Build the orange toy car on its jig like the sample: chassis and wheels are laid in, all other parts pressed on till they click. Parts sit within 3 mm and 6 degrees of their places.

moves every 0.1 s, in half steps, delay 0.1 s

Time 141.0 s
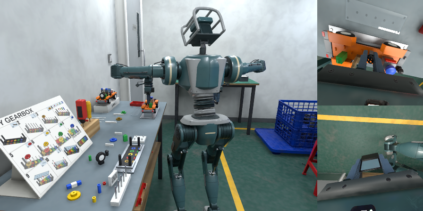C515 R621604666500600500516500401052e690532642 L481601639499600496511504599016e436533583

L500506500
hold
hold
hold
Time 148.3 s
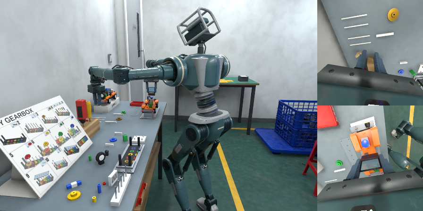C515 R488581643501600500599499487052e553523680 L401586576499600501589501454022e454531521

R497510503500498500500 L490498494500512500500
R493518504 L479498489500526500500
R491522504500498500500 L464516480500542500500
R493520504500498500500 L452538475500554500500
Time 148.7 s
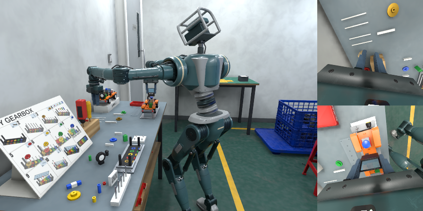C515 R487583644501600500599499488052e552524680 L398586574499600501582501443022e453531522

R496514501 L447548472498560500500
L447550470498562500500
R500500500 L449548472498562500500
L454544473498556500500
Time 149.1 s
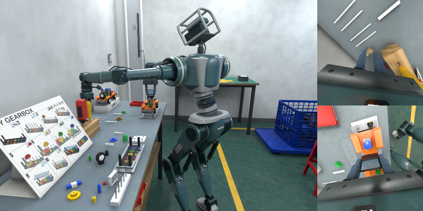C515 R486586644501600500599499488052e552526680 L387596568500600500551500414022e451533527

L466538482500540500500
L483532490500522502500
L495520497
hold
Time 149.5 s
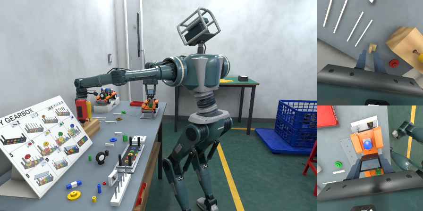C515 R486585644501600500599499488052e552526680 L382604565499600500528501404022e448535533

hold
hold
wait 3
R500516500500498502500 L500518500
R500532500 L502534501500498500500
